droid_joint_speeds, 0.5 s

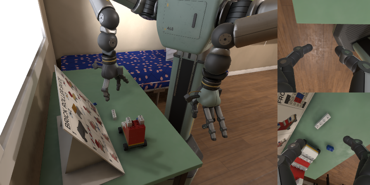R joints 113 27 -126 112 -57 13 -24, 472 -129 141, -5 4 -100, -96 -26 4, 77, tips 0 -48 145, 23 102 129, 0 47 147, -23 103 129. L joints 113 53 -126 133 -68 -2 -138, 379 252 131, -1 0 -100, -56 -83 0, 44, tips 0 32 145, 23 -103 129, 0 -30 147, -23 -103 129. Torso joints 682. Base. Camera 927 355 530, -70 -51 -50, -62 79 5

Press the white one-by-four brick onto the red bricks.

[-0.15, -0.11, -0.04, -0.09, 0.00, -0.14, -0.68, 0.39, 0.000, 0.000, 0.000, 0.000, 0.000, 0.000, 0.000, 0.000, 0.000, 0.000, 0.000, 0.000, 0.00, 0.00, 0.00, 0.00, 0.00, 0.00, 0.00, 0.65, 0.000, 0.000, 0.000, 0.000, 0.000, 0.000, 0.000, 0.000, 0.000, 0.000, 0.000, 0.000, -0.002, 0.000, 0.000, 0.000]
